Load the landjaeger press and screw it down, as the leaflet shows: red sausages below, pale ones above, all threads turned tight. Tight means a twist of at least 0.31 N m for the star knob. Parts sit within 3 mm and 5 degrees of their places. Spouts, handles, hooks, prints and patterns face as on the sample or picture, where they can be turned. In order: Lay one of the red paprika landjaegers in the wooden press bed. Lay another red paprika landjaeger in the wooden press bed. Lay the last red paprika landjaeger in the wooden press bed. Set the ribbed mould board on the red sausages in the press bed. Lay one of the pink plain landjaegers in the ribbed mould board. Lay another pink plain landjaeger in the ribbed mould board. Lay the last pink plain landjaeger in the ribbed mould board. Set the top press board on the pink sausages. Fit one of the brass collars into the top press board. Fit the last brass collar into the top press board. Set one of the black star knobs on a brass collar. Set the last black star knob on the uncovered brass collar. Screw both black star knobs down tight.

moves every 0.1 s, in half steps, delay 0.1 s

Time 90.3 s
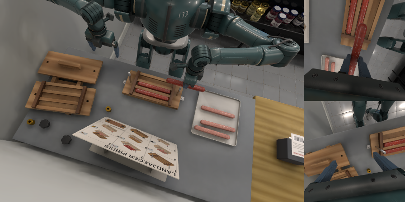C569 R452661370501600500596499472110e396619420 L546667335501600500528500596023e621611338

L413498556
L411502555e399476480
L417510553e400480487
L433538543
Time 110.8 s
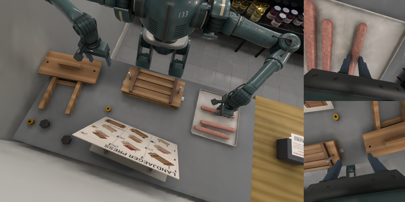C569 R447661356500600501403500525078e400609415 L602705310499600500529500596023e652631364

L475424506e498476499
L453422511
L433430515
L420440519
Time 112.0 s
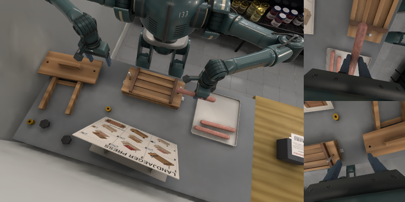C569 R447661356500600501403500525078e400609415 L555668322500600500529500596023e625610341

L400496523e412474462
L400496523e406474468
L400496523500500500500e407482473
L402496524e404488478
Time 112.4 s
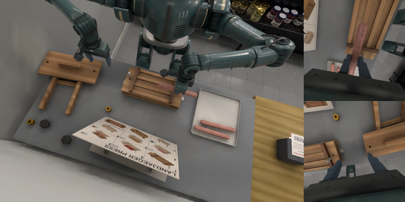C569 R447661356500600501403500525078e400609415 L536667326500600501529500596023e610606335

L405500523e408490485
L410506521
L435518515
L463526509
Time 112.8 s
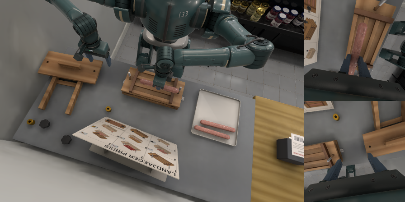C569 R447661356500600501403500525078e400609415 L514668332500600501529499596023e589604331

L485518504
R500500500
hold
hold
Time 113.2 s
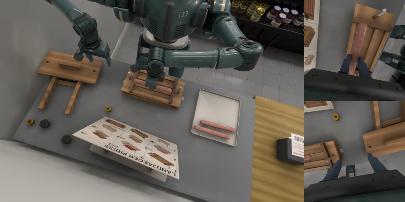C569 R447661356500600501403500525078e400609415 L509671333500600501529499596023e584606330

hold
L500500500
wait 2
L500522500
L500544500500498500500
L500554500
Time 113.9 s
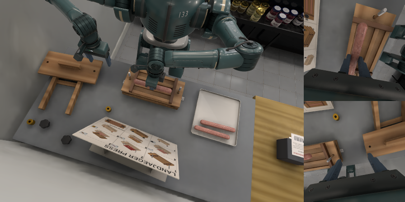C569 R447661356500600501403500525078e400609415 L509673333500600501529499596023e584607330

L500556500
L500548500
L500538500
L500530500
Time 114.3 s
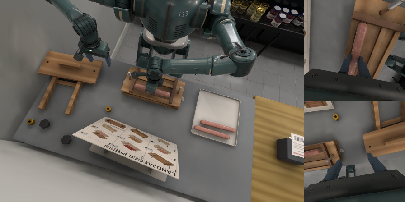C569 R447661356500600501403500525078e400609415 L509685333500600501528499596023e582613328

L500526500
L500514500
hold
L500500500
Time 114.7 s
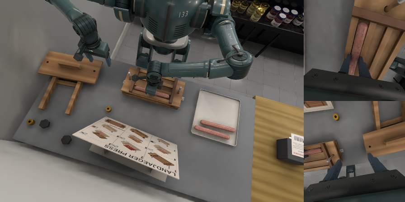C569 R447661356500600501403500525078e400609415 L509691333500600501528499596024e582616327

hold
hold
L500500500500500500507
hold
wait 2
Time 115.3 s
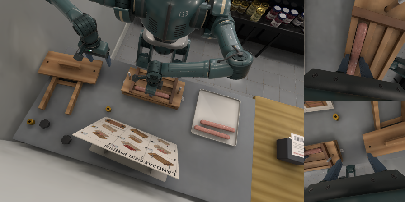C569 R447661356500600501403500525078e400609415 L509691333499600501528499596030e582616327

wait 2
L503470499e504476506
L512444494e518466509
L541444480
L570462465
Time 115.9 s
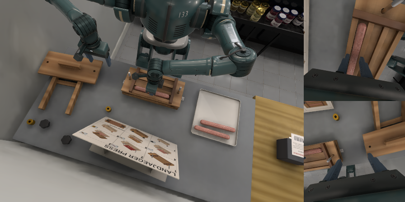C569 R447661356500600501403500525078e400609415 L510684332499600501528500596030e583612328

L588480456
L594494452
L597500451
L597500451501498498500e585508525
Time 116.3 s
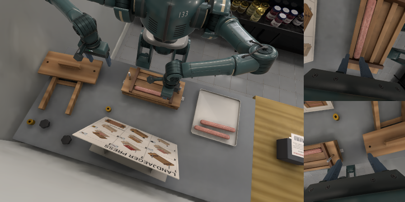C569 R447661356500600501403500525078e400609415 L528679323499600501528500596030e602611331

L598500454e579506529
L596498453e574510531
L594498452500500500500e569514533
L595500450e561516534
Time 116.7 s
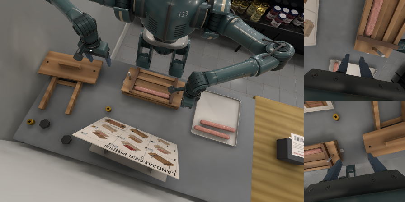C569 R447661356500600501403500525078e400609415 L550679313499600501527499596030e620613337

L597500451500498500500e555518533
L596498453e549514532
L593498454
L588500456
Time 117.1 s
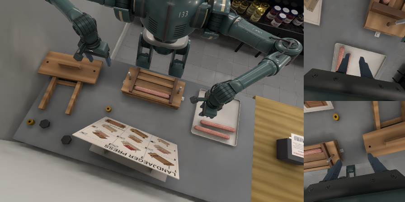C569 R447661356500600501403500525078e400609415 L571679302499600501527499596030e633617344

L573500464
L552500474
L525500485
L506500496
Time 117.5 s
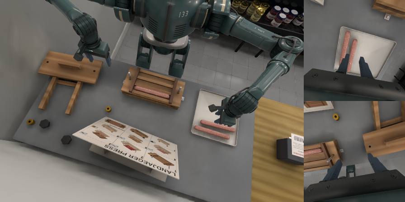C569 R447661356500600501403500525078e400609415 L587679294498600501527499596030e639620349

hold
hold
hold
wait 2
L513518495
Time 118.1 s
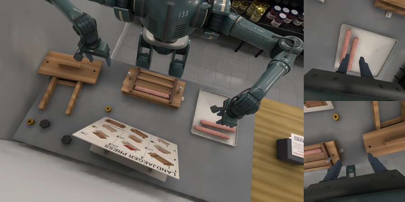C569 R447661356500600501403500525078e400609415 L588679293499600501527499596030e639620349

L529538490498498499500
L541554489
L541558489
L530556492
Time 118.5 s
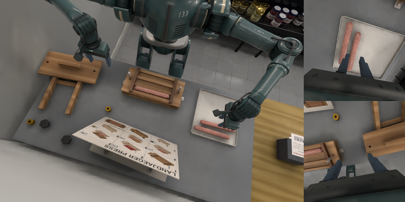C569 R447661356500600501403500525078e400609415 L595688291499600500526500597030e641623350

L520550496e502508501
L512544497e499510497
L505542498e499514497
L503542499e495510493
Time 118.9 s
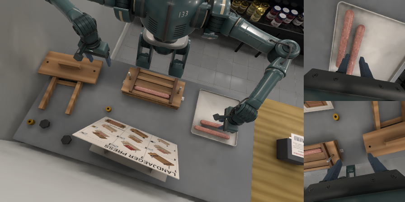C569 R447661356500600501403500525078e400609415 L599698290499600500526500597030e641626350

L500536500
L498520499
hold
hold
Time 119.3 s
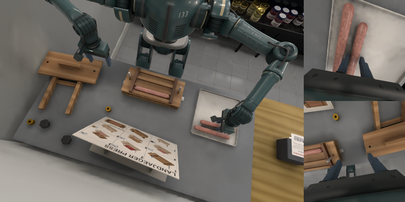C569 R447661356500600501403500525078e400609415 L599705290499600500526500597030e640628349

hold
L500500500500500500497
hold
L500500500500500500497
hold
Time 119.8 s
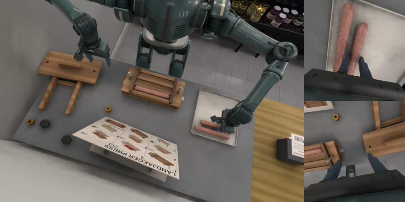C569 R447661356500600501403500525078e400609415 L599705290499600500526500597025e640628349

L500500500500500500497
hold
hold
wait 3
L499470502
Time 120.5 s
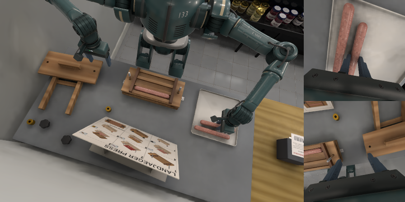C569 R447661356500600501403500525078e400609415 L599705290499600500526500597023e640628349

L494440504
L473428516
L450432531
L431444542
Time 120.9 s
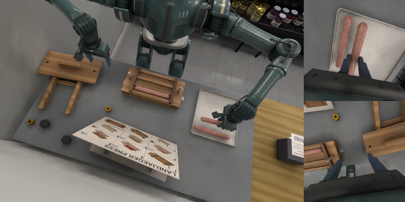C569 R447661356500600501403500525078e400609415 L595692293499600500526500597023e641625350

L419458548
L415464552502502501500e477474482
L415464552
L415464552
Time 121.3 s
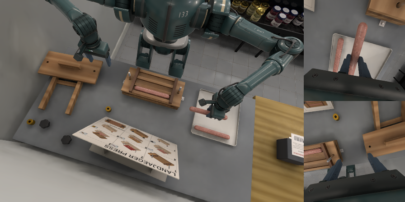C569 R447661356500600501403500525078e400609415 L577683304499600500526500596023e638620348

L415466552
L415464552
L415464552e446462474
L413468552500502500500e440462473
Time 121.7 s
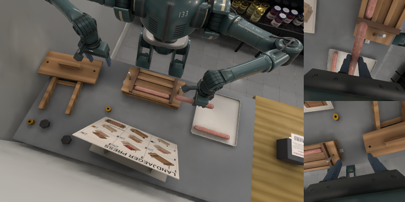C569 R447661356500600501403500525078e400609415 L558675315499600501527500596023e630615342

L413474552e433468472
L412480553
L412486553
L410490554
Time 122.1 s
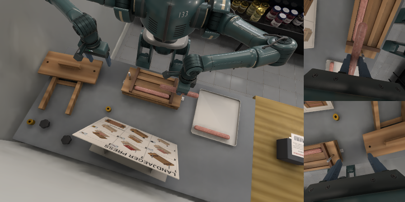C569 R447661356500600501403500525078e400609415 L538670327500600500527500596023e615607336

L410492554
L410498554e408480489
L418512551500502500500e410488493
L441546536e430510489
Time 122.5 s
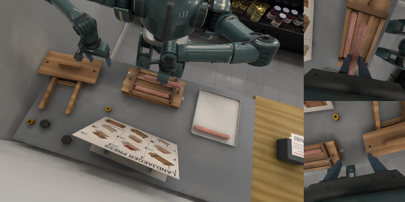C569 R447661356500600501403500525078e400609415 L519669339500600500528500596023e595602332

L466576519e454530485
L488580506e476536486
L497568501e485534489
L500550500e493524492
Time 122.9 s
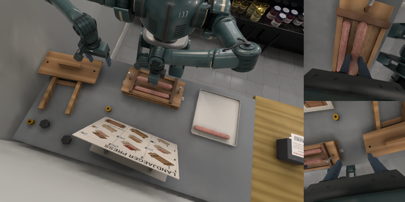C569 R447661356500600501403500525078e400609415 L512684343500600501528499596023e583607330

L500538500
L500520500
hold
hold
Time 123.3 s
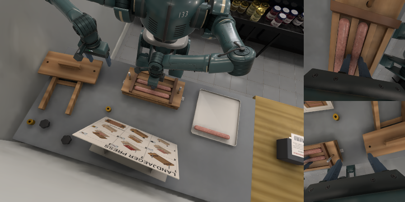C569 R447661356500600501403500525078e400609415 L512691343500600501528500596023e581611328

L502500501500500500507
hold
L501500498
hold
hold
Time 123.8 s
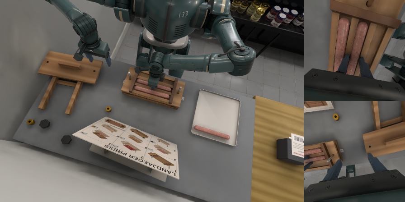C569 R447661356500600501403500525078e400609415 L512691343500600500528500596030e582611328

hold
L501470498
L508442493
L534442472
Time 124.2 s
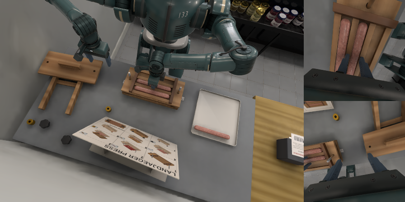C569 R447661356500600501403500525078e400609415 L512686343500600501528500596030e582610329

L560458449
L576474434
L579486432
L582492431500502500500e583508517
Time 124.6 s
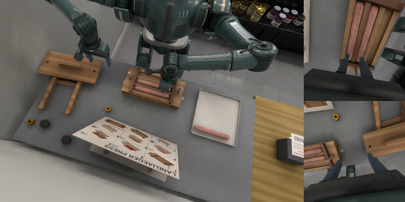C569 R447661356500600501403500525078e400609415 L526678331499600501528500596030e597608331

L582496431e575508520
L581498428e567512521
L581500428
L583502429
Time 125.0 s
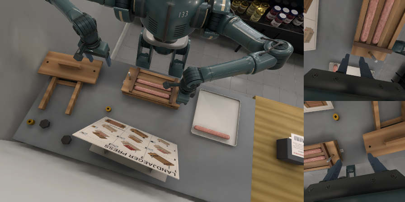C569 R447661356500600501403500525078e400609415 L544677316499600501529500596030e614610335

L583504429500502500500
L580504430
L580504430
L580504430e523508513
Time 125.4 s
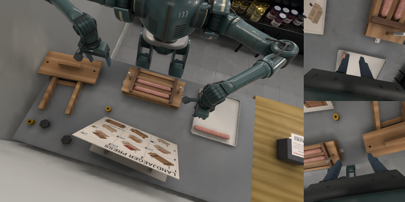C569 R447661356500600501403500525078e400609415 L562678300499600501530499595030e625615339

L576504434
L559502446
L542502463
L523500480
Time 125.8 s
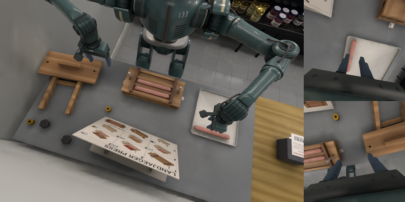C569 R447661356500600501403500525078e400609415 L577678287499600501530500595030e629617341

L507500495
hold
hold
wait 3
L513518495
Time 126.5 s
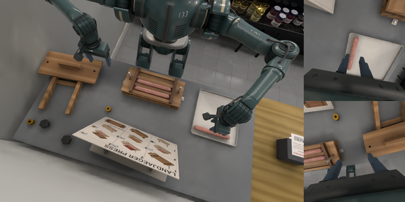C569 R447661356500600501403500525078e400609415 L579679285499600501530500595030e629618341

L529540490
L537554487
L537558487
L531556491
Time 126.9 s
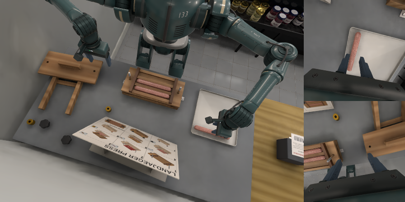C569 R447661356500600501403500525078e400609415 L585688283499600501530500595030e631621342

L520550494
L511544496
L505544498
L500542500e495510496
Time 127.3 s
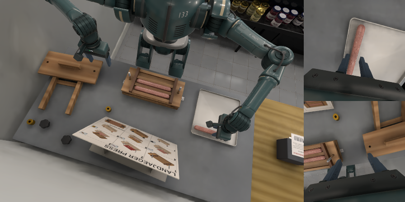C569 R447661356500600501403500525078e400609415 L589698282499600501530500595030e632626342

L500536500e494504495
L500518500e495502496
L500506500e500502500
hold
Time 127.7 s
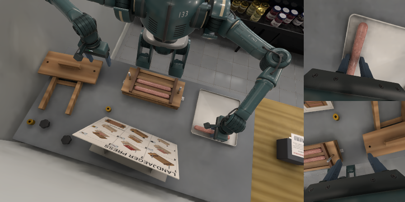C569 R447661356500600501403500525078e400609415 L589705282499600500530500595030e631627341

hold
hold
L500498500500502500497
hold
L500500500500500500497
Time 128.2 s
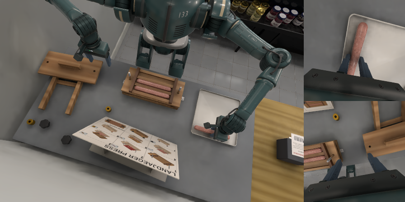C569 R447661356500600501403500525078e400609415 L590705282499600500530500595027e631628341

hold
L500500500500500500497
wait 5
L499470502
L495440506
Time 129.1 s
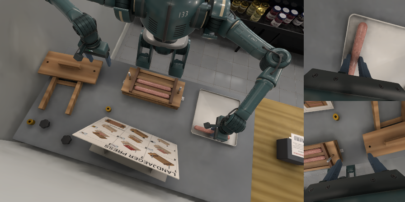C569 R447661356500600501403500525078e400609415 L590705282499600500530500595023e631628341

L476428522
L455430543
L439440557
L433454566
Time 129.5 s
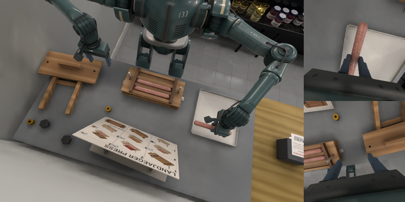C569 R447661356500600501403500525078e400609415 L584690287499600500530500595023e633622343

L429462570
L428462572e485472495
L429462570500498500500e477468491
L429462570e472470489
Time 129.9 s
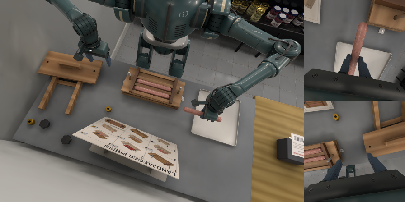C569 R447661356500600501403500525078e400609415 L569681302499600500530500595023e632617343

L429462570e467472486
L429462570e460470485
L428466572502500501500e452468484
L425472573e446468483
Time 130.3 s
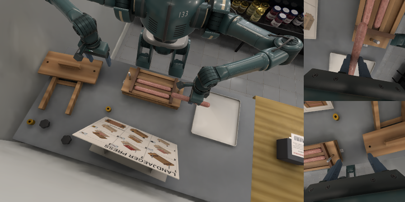C569 R447661356500600501403500525078e400609415 L553672318500600500530500596023e624610340

L424480575e438468481
L424488575
L424494575500498500500
L422496574
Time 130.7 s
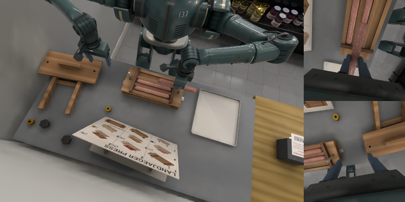C569 R447661356500600501403500525078e400609415 L536668334500600500530500596023e611603336

L422502574
L429514570502500501500e411484495
L449548551e428502492
L471578528
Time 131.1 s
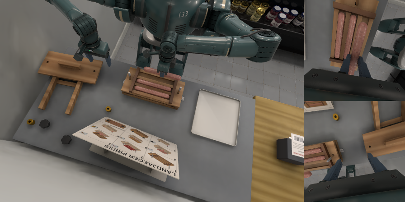C569 R447661356500600501403500525078e400609415 L520669350500600500529500596023e591598334

L488582512
L496570503
L500552500
L500538500
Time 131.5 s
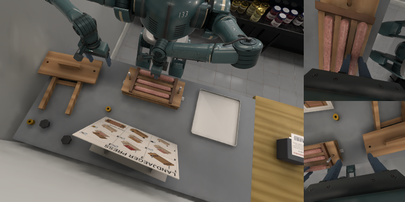C569 R447661356500600501403500525078e400609415 L515685354500600501529499596023e582605331

L501520498
hold
hold
hold
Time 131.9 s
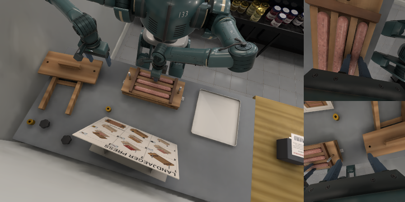C569 R447661356500600501403500525078e400609415 L515691354500600501529499596024e581608330

L500502500500500500507
hold
hold
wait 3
R495502502500490500460 L502470496500498500500
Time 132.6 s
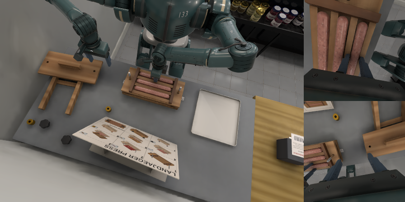C569 R447661356500600501403500525078e400609415 L516691354500600501529499596030e581608330

R487504505498480499500 L507442495500494500500
R480504508498472499500 L524438487500482500500e541462515
R478504509499468502500 L540450477500470500500
R478506509499466502500 L550466471500464500500
